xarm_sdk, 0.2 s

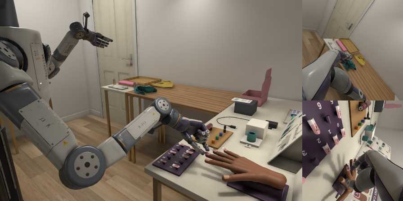R 670 -235 81, 36 -69 -62, 82 55 -14, 14, tips 15 27 125, 15 67 125, 7 44 74, -10 40 66, -21 39 59. L 419 543 464, 94 10 -34, 12 -99 6, 96, tips 15 12 123, 21 -106 124, 4 -106 125, -13 -107 122, -28 -104 102. Base. Camera 318 -798 467, 25 92 -29, 96 -27 -2
right.set_servo_cartesian([670.0, -235.0, 81.1, -167.4, 50.2, 133.5])
right.set_gripper_position(120)
right.move_thumb(14.9, 26.7, 124.7)
right.move_index(15.5, 66.6, 125.4)
right.move_middle(6.5, 44.0, 73.8)
right.move_ring(-9.7, 39.8, 65.7)
right.move_little(-21.1, 39.1, 59.2)
left.set_servo_cartesian([418.6, 542.6, 464.2, 170.0, -69.8, 16.6])
left.set_gripper_position(850)
left.move_thumb(15.0, 12.0, 123.1)
left.move_index(21.1, -105.6, 124.2)
left.move_middle(4.0, -106.2, 125.3)
left.move_ring(-12.6, -106.9, 121.5)
left.move_little(-28.2, -104.4, 102.2)
base.move(0.0, 0.0, 0.0)

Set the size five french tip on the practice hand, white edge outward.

right.set_servo_cartesian([666.4, -203.7, 82.1, -169.6, 50.5, 132.3])
right.move_thumb(15.1, 25.8, 124.7)
right.move_index(14.7, 66.7, 125.4)
right.move_middle(6.4, 43.9, 73.1)
right.move_ring(-9.9, 40.1, 64.9)
right.move_little(-20.9, 39.1, 59.3)
left.set_servo_cartesian([418.5, 543.0, 463.7, 169.9, -69.8, 16.6])
